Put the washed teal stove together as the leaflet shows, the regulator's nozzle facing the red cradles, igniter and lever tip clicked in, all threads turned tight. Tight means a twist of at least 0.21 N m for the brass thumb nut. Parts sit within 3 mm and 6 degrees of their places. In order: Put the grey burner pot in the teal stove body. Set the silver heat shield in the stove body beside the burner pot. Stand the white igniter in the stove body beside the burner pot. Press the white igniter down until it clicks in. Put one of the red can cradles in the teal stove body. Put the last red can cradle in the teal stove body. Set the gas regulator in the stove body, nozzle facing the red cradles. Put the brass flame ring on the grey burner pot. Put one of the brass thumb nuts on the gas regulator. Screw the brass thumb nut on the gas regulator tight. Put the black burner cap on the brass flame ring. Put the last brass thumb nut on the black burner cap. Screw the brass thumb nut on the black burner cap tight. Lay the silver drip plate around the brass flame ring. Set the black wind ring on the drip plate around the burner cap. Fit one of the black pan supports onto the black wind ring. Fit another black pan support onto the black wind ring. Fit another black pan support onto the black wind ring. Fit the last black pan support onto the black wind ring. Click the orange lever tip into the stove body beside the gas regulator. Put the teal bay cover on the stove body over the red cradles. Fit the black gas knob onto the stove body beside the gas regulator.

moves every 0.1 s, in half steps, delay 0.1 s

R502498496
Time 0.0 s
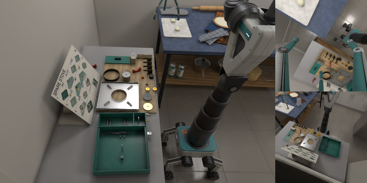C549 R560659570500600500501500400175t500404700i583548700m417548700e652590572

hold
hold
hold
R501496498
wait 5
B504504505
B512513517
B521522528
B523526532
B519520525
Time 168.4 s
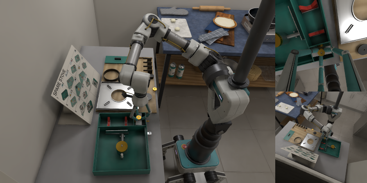C549 R514722394500600500576500565020t500484698i515508699m485508699e527629480

R503496499500566500500
R503496499500560500500
R503496499500554500500
R503496499500550500500e505488498
R503496499500546500500
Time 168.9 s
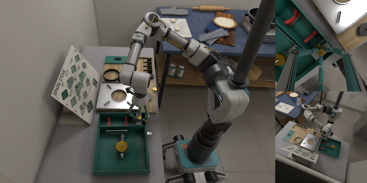C549 R514722394500600499596500529020t500484698i515508699m485508699e527627480

R503496499500544500500
R503496499500544500500
R503496499500544500500
R503496499500544500500
R503496499500544500500
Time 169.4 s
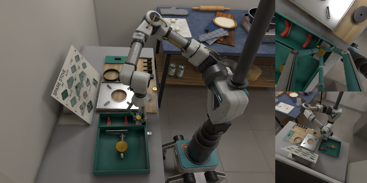C549 R514722394500600499600500501020t500484698i515507699m486509698e528625479

R503496499500544500500
R504496500500544500500
R504496500500544500500i467486485m526481487
R504496500500544500500e506486496
R504496500500544500500
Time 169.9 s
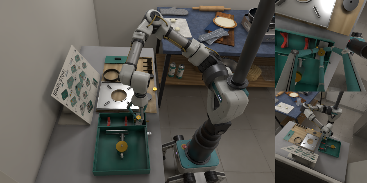C549 R514722394500600499596500472020t500484698i516507699m487510698e529624479

R504496500502542501500
R504496500500536500500i465488485m524480487
R504496500500528500500
R504496500500520500500
R504496500500516500500t501522492i464489485m523479488
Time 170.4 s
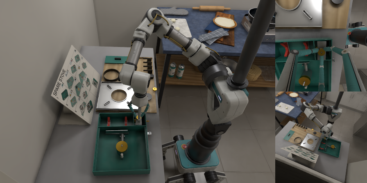C549 R513722394500600499585500448020t500484698i517506699m488510698e530621478

R504496500501516498500
R504496500501516498500
R504496500500516500500t501522492i464490485m523478488
R503498499500500500500
Rt501522492i463491484m523477487
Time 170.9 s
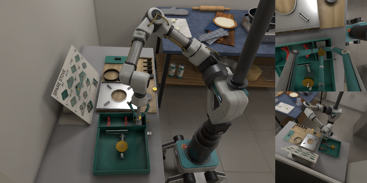C549 R513722394500600500580500440020t500484698i517506699m488509698e530620477

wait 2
Rt501522492i463492484m523478487
Rt501519494i468492488m521483490
Rt500508498i486497496m509492497
Rt500499500i500499500m500501500
Rt500499500i501500500m499501500
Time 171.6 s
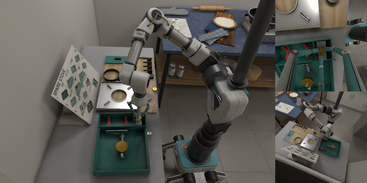C549 R513722394500600499582499443021t500484699i517507699m486508699e530621477

Rt500499500i501501500m498500500
Rt500499500i501502500m498500500
Rt500497500i503503500m497501500
Rt500496500
Rt500498500m497502500
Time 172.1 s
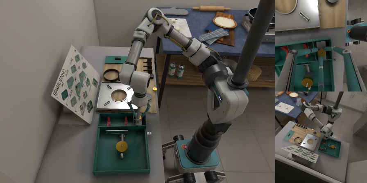C549 R514722394500600499582499443029t500479699i521509700m483510699e530621477

Rt500498500i500502500
Rm498501500
hold
Ri500501500
Rt500499501
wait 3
R505472507
R511450523500502500500t500498500i502502500m497501501
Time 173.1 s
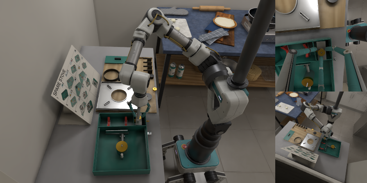C549 R513722394500600499582499443035t500475700i521512700m480512699e530621477

R522446566500506500500t500492500i507504500m492504501
R537460609502510501500t500487500i511507500m488507500
R545484642502514501500t500488500i511506500m489507500e577510639
R550500655502514501500e589526647
R552516656500514500500e595554650
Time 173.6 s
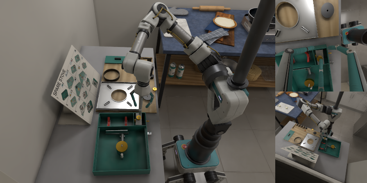C549 R518715409500600499579500439062t500462700i532518700m468519700e538619493

R550530650501514498500e594584647
R545546637501514498500e589608634
R540558621503512499500e583612613
R531562588
R520558556504506500500
